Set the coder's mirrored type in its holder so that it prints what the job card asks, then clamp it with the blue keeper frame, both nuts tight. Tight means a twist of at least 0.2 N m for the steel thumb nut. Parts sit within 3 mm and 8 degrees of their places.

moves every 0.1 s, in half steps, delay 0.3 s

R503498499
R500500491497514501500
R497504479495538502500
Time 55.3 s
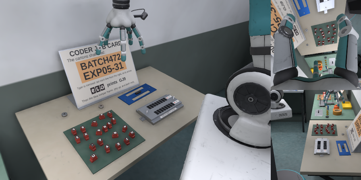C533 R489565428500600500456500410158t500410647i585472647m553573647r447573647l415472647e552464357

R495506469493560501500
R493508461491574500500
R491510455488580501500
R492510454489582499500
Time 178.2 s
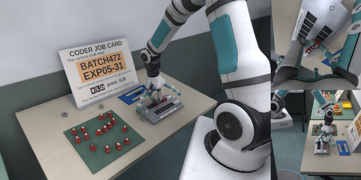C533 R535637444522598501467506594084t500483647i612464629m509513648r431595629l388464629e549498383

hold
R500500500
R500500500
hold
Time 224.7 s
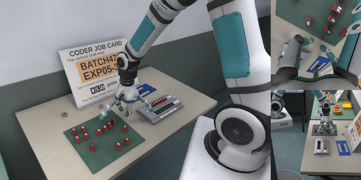C533 R491633411498600502470497595091t500477646i612464629m512517647r431595629l388464629e539492364

R400500426
R405502431497500501500
R415506438497500501500
R439516456497500501500
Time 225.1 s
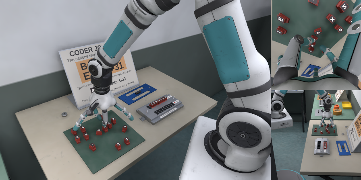C533 R466633393500600502470498595091t500477646i612464629m512516647r431595629l388464629e528496359

R464522473
R486514488
hold
hold
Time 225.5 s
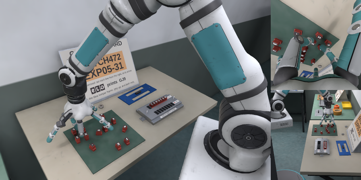C533 R452636384500600501470499595091t500477646i612464629m512516647r431595629l388464629e519501356

hold
hold
hold
hold
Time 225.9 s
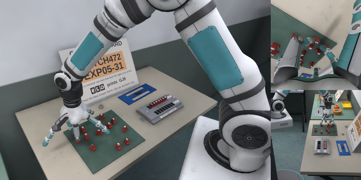C533 R451637383500600500470500595091t500477646i612464629m512516647r431595629l388464629e518501356

R503498504
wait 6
R504506502500502500500
R504514502500504500500
R504520502
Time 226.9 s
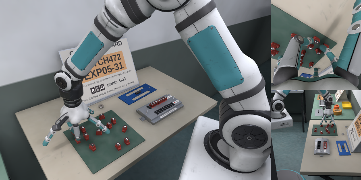C533 R451637383500600500470500595091t500477646i612464629m512516647r431595629l388464629e518501356

R502520501
R502514501
R502506501
hold
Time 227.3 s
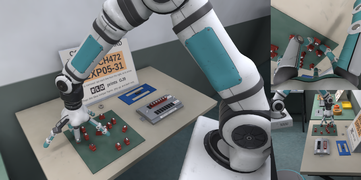C533 R451641383500600500472500596091t500477646i612464629m512516647r431595629l388464629e516503357

hold
Rt500502500m499499500
hold
Rt500502500
Rt500502500m499499500
Rt500502500m499499500
Rt500503500m499499500
Rm499499500
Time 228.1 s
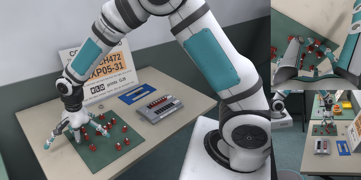C533 R451642383500600500472500596088t500481646i612464629m511515647r431595629l388464629e516504358

Rt500503500m499499500
Rm499499500
Rt500501500m499499500
Rt500501500
Rm499499500
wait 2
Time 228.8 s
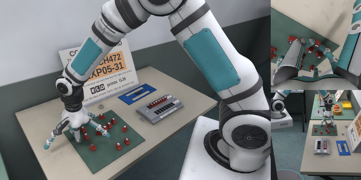C533 R451642383500600500472500596085t500483647i612464629m510514647r431595629l388464629e516504358

Rm499499500
hold
R502496501
R502474501
R507450504
R526442515499500497500
R545450531500498496500
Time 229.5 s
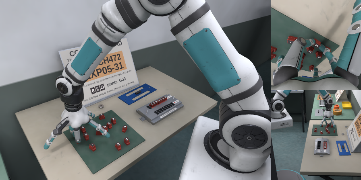C533 R451640383500600500472500596085t500483647i612464629m510514648r431595629l388464629e517503357

R571468551501498494500
R590486567503498495500
R600496574504496493500
R604498574502496492500
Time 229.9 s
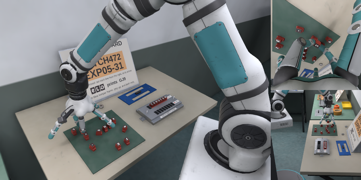C533 R460630389502600501471500596085t500484647i612464629m510514648r431595629l388464629e525497357

R606500575503496490500
R606500575503496490500
R604500574503496490500
R603500575504494493500
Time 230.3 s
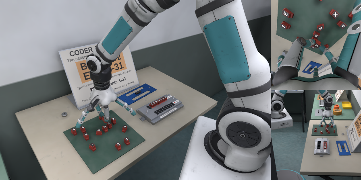C533 R482630405507600502468500595085t500484647i612464629m510514648r431595629l388464629e534493362

R605500576504494493500
R603500575503496490500
R599502571503496490500
R591504565504496491500
